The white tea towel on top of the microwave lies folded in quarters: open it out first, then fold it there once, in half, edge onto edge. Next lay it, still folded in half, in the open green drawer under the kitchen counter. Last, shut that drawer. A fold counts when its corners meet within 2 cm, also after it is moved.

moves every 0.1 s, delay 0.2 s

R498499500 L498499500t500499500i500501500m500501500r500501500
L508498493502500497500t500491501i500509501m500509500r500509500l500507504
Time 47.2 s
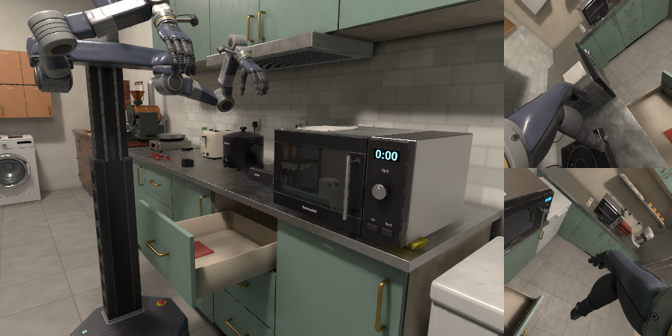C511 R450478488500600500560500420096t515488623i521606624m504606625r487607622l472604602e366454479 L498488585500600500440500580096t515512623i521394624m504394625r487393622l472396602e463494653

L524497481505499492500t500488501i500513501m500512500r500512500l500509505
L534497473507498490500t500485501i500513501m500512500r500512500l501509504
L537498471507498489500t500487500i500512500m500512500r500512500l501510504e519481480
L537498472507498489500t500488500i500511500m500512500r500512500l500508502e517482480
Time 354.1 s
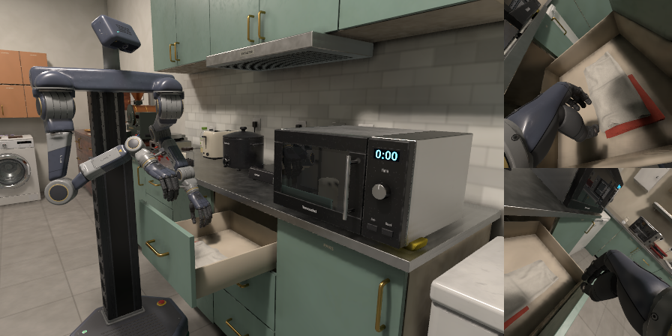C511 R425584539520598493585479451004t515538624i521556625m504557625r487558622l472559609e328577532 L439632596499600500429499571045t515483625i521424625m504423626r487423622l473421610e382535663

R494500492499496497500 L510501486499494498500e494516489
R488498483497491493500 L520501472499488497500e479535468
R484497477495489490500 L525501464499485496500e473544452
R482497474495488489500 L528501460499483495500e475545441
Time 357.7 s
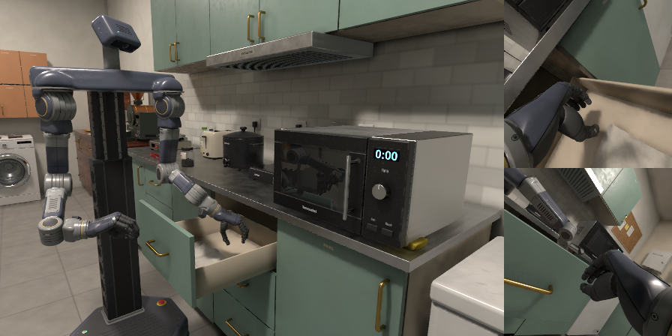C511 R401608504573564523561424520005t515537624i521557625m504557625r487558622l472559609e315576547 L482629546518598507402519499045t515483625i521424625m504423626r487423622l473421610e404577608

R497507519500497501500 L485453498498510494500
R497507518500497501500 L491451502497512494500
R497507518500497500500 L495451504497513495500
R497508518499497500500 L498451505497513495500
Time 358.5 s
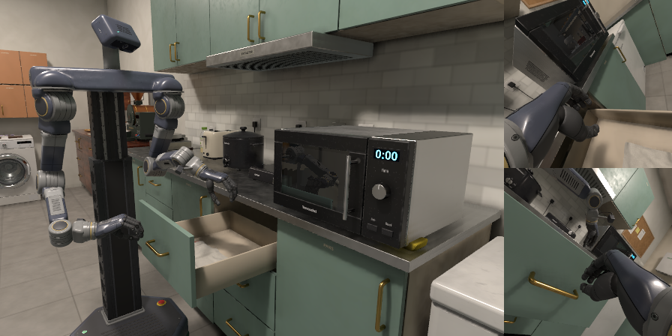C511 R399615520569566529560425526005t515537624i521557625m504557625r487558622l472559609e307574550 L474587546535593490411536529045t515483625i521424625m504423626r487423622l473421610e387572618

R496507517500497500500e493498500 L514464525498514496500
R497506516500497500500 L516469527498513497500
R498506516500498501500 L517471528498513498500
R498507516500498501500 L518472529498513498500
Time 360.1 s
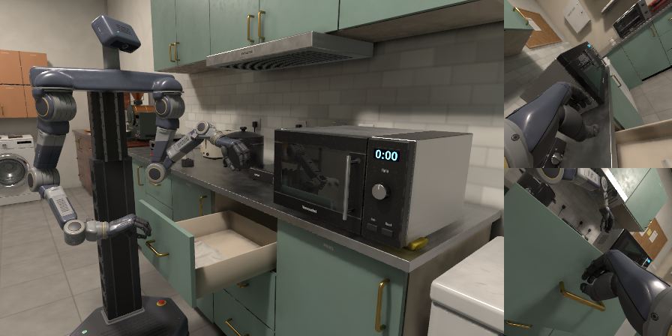C511 R400621539566567534560426530005t515537624i521557625m504557625r487558622l472559609e299571551 L486559565536588470432547556045t515483625i521424625m504423626r487423622l473421610e393575609

R509500514
R512500513
R516500515
R520499517
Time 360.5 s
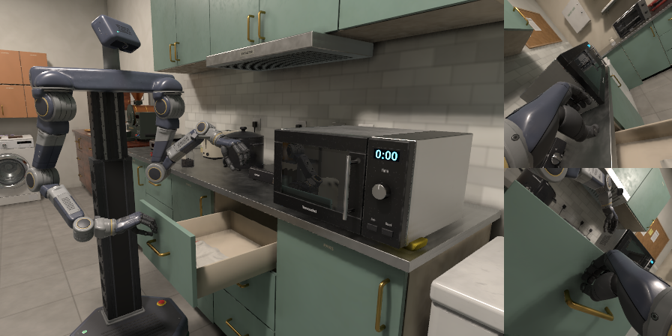C511 R404621545566567534560426530004t515537624i521556625m504555624r487558622l472559609e299571551 L485559565536588470432547556045t515483625i521424625m504423626r487423622l473421610e393575609

R524499519i500502501m500503502
R528500522
R530500524m500504502
R533499526m500504501
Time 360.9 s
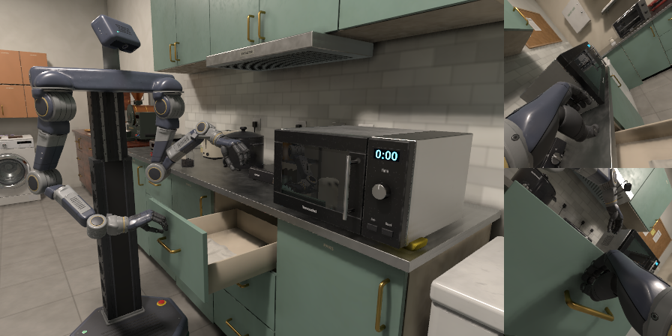C511 R413621552566567534560426530004t515537624i521556625m504555625r487558622l472559609e302572549 L485559565536588470432547556045t515483625i521424625m504423626r487423622l473421610e393575609

R535499527i501503501
R535499528
R535499528m500505501
R535499528i500503500
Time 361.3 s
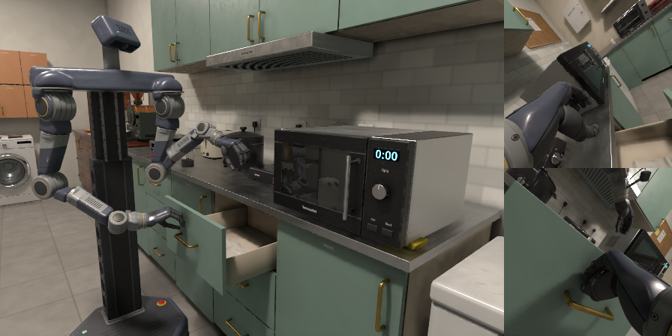C511 R427621563566567534560426530004t515537624i521556625m504555625r487558622l472559609e309575545 L486559565536588470432547556045t515483625i521424625m504423626r487423622l473421610e393575609

R535499527
R535499527i500503500m500505502
R534499526
R532499525e538497501
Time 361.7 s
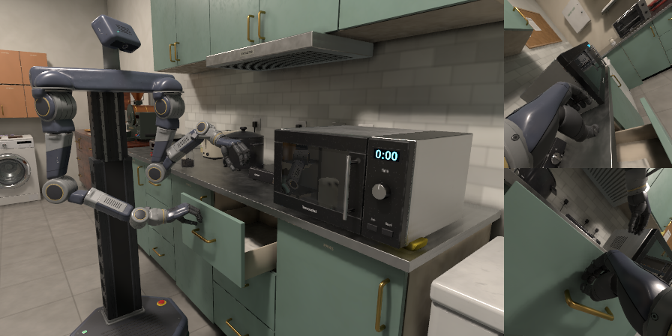C511 R443621575566567535560426530005t515537624i521557625m504556624r487558622l472559609e323577538 L486559565536588470432547556045t515483625i521424625m504423626r487423622l473421610e393575609

R530499523i500502501e535496511
R527498522i500501501e531495515
R524498519m499504502e527494516
R520499516e523493515
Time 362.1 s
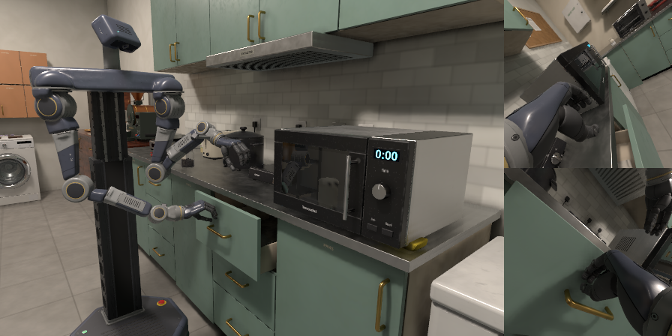C511 R457621585566567535560426530006t515537624i521558625m504557625r487558622l472559609e340576538 L486559565536588470431547556045t515483625i521424625m504423626r487423622l473421610e393575610

R516499513e519493514
R512499509i500501500
R508499507i499500500
R504499503m500502501
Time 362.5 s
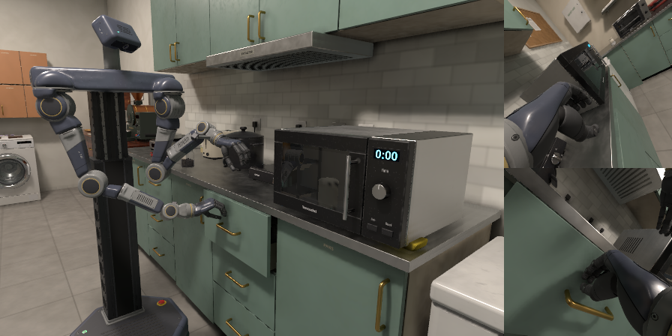C511 R465621592566567535560426530006t515537624i521558626m504558626r487558622l472559609e350574544 L486559565536588470431547556045t515483625i521424625m504423626r487423622l473421610e393575609

R501499501i500499500
Rm500502500
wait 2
R501500501m501502501
R503500503
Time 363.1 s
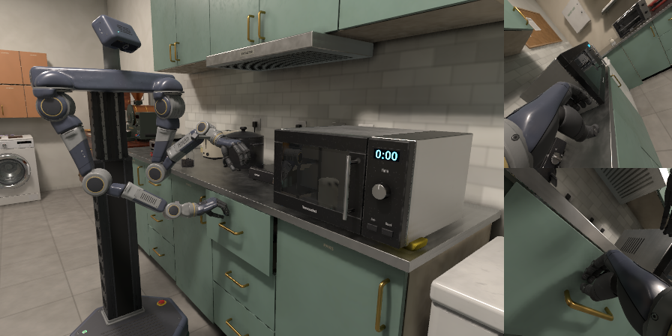C511 R467621593566567534560426530006t515537624i521557626m504557625r487558622l472559609e353572546 L486559565536588470431547556045t515483625i521424625m504423626r487423622l473421610e393575609

R503500504e505497508
R503500504499500500500
R503500505
R504500505
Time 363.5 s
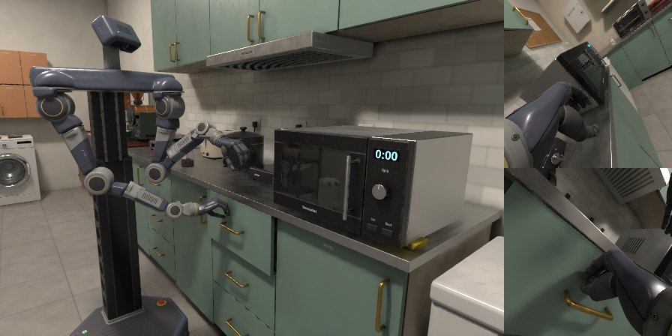C511 R469621594566567534560426530006t515537624i521557626m504557625r487558622l472559609e355572548 L486559565536588470431547556045t515483625i521424625m504423626r487423622l473421610e393575609

R504500504m499502500
R503500504e506496508
R503500503m500499500
R503499504m500498500
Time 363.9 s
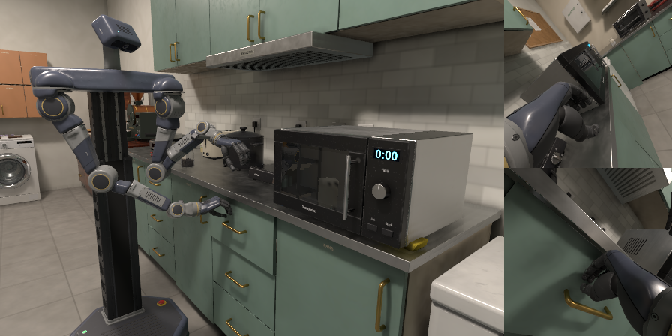C511 R471621595566567534560426530006t515537624i521557626m504559626r487558622l472559609e357570550 L486559565536588470431547556045t515483625i521424625m504423626r487423622l473421610e393575609

R502500503
R503500503
R503499503e507495508
R503499503
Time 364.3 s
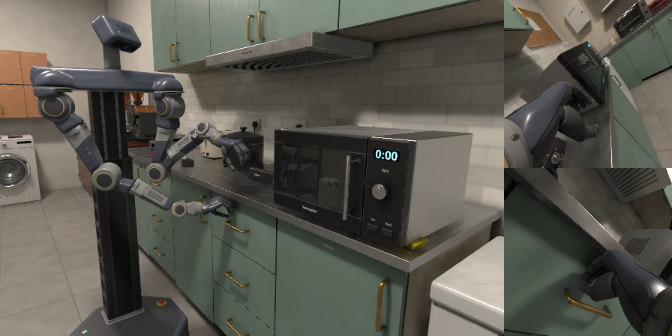C511 R473621597566567534560426530006t515537624i521557626m504557626r487558622l472559609e360568552 L486559565536588470431547556045t515483625i521424625m504423626r487423622l473421610e393575610

R503499504
R503500503
R499500500
Ri500503501m500504501
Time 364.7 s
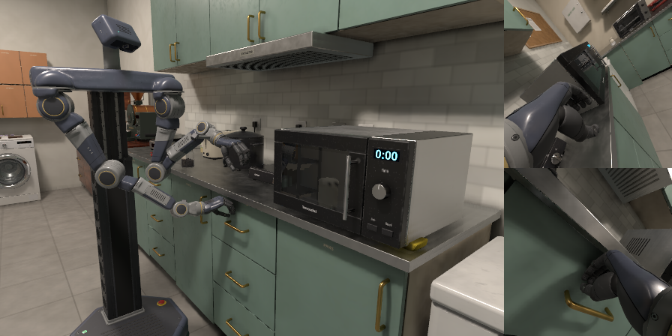C511 R474621598566567534560426530003t515537624i521555625m504554624r487558622l472559609e363566555 L486559565536588470432547556045t515483625i521424625m504423626r487423622l473421610e393575610

hold
hold
Rm500503501
R500499501
Rt500499500i501502500m500503501l500501500
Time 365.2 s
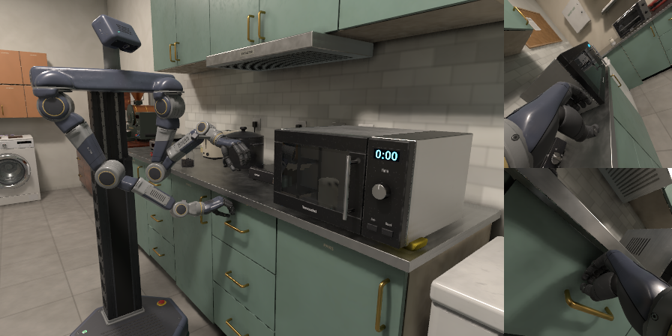C511 R474621598566567534560426530004t515537625i521556625m504556624r487558622l472559609e362567555 L486559565536588470431547556045t515483625i521424625m504423626r487423622l473421610e393575610

R491498494t500491500i501512500m501513502r500509500l500509500
R478497483500500499500t500483500i500521499m501519501r500515500l500516501e465518492
R468497475t500482500i500518500m500518500r501512500l500515501
R466496473i500510500m499510499r500511500l500511500
R467496474i500502501m499503500
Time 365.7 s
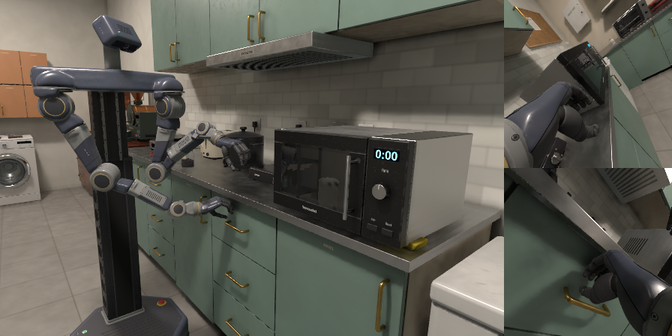C511 R470621595566567534560426530025t515528625i521568625m505568626r487566622l472569609e355570553 L486559565536588470431547556045t515483625i521424625m504423626r487423622l473421610e393575610

R468496474
R468496475
R468496475
R468496475499500499500
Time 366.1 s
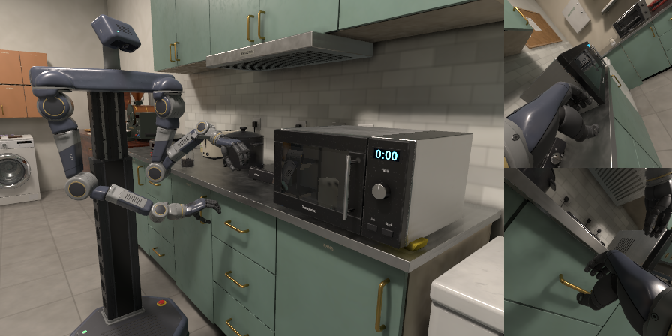C511 R455619582566567534560426530046t515517625i521577626m504577626r487577622l472579609e337576544 L486559565536588470432547556045t515483625i521424625m504423626r487423622l473421610e393575610

R468497474
R476498481500500500500
R489499493
R498499499
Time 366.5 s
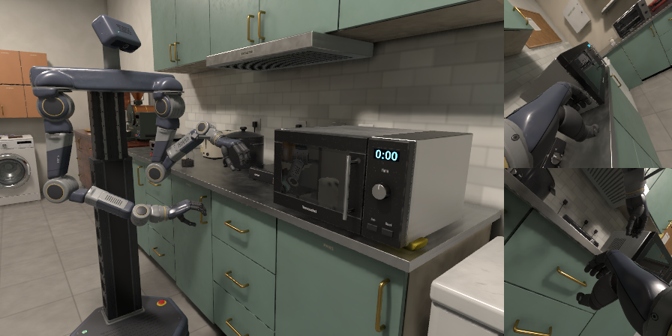C511 R441617571567567533559425531045t515516625i521577626m504577626r487577622l472579609e321577538 L486559565536588470432547556045t515483625i521424625m504423626r487423622l473421610e393575610

hold
hold
hold
hold
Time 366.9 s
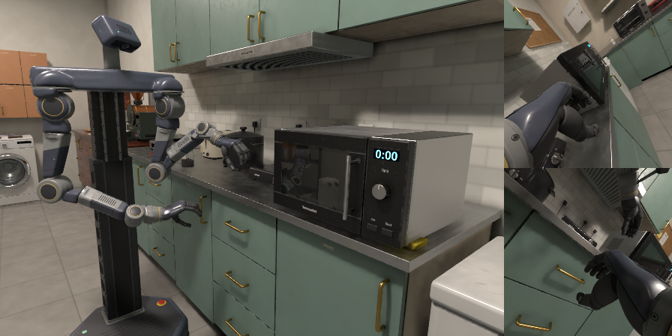C511 R439617569567567533559426531045t515516625i521577626m504577626r487577622l472579609e319577537 L486559565536588470431547556045t515483625i521424625m504423626r487423622l473421610e393575610

hold
hold
hold
hold
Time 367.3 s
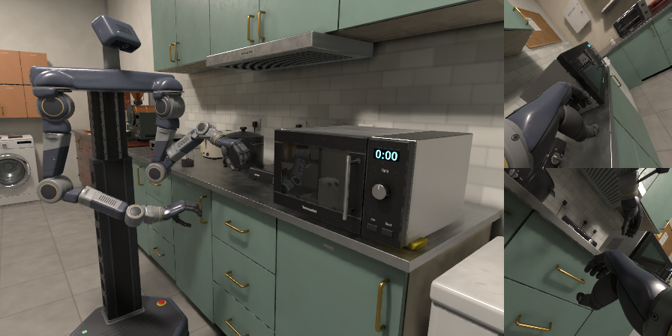C511 R439617569567567533559426531045t515516625i521577626m504577626r487577622l472579609e319577537 L486559565536588470432547556045t515483625i521424625m504423626r487423622l473421610e393575610

hold
hold
hold
hold
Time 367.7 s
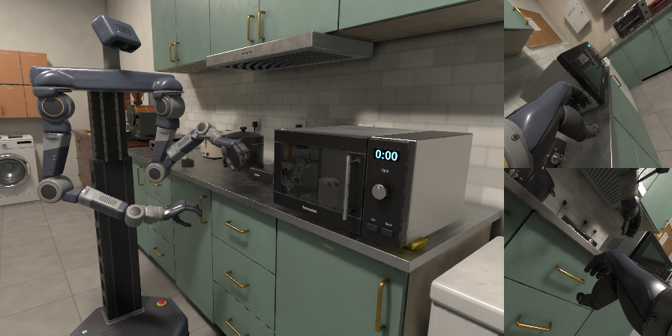C511 R439617569567567533559426531045t515516625i521577626m504577626r487577622l472579609e319577537 L486559565536588470431547556045t515483625i521424625m504423626r487423622l473421610e393575610

done
